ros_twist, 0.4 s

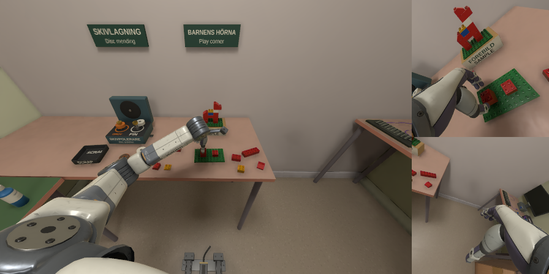R 400 -380 324, 0 0 -100, 100 0 0, 96, tips 15 -12 123, 21 106 124, 4 106 125, -13 107 122, -28 104 102. L 602 255 63, 0 0 -100, -91 -42 0, 43, tips 15 -17 124, 23 -76 125, 6 -76 125, -10 -41 61, -21 -38 56. Base. Head 23 39. Camera 128 34 554, 71 31 -63, 40 -92 0

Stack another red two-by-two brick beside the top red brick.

right_twist: {linear: {x: 0.000, y: 0.000, z: 0.000}, angular: {x: 0.00, y: 0.00, z: 0.00}}
right_gripper: {position: 0.096}
right_thumb: {thumb_x: 0.000, thumb_y: 0.000, thumb_z: 0.000}
right_index: {index_x: 0.000, index_y: 0.000, index_z: 0.000}
right_middle: {middle_x: 0.000, middle_y: 0.000, middle_z: 0.000}
right_ring: {ring_x: 0.000, ring_y: 0.000, ring_z: 0.000}
right_little: {little_x: 0.000, little_y: 0.000, little_z: 0.000}
left_twist: {linear: {x: 0.061, y: 0.061, z: 0.029}, angular: {x: 0.00, y: -0.01, z: 0.62}}
left_gripper: {position: 0.044}
left_thumb: {thumb_x: 0.000, thumb_y: 0.000, thumb_z: 0.000}
left_index: {index_x: 0.000, index_y: 0.000, index_z: 0.000}
left_middle: {middle_x: 0.000, middle_y: 0.000, middle_z: 0.000}
left_ring: {ring_x: 0.000, ring_y: -0.001, ring_z: 0.008}
left_little: {little_x: 0.000, little_y: -0.001, little_z: 0.004}
cmd_vel: {linear: {x: 0.000, y: 0.000}, angular: {z: 0.000}}
head: {pan: 0.00, tilt: 0.00}
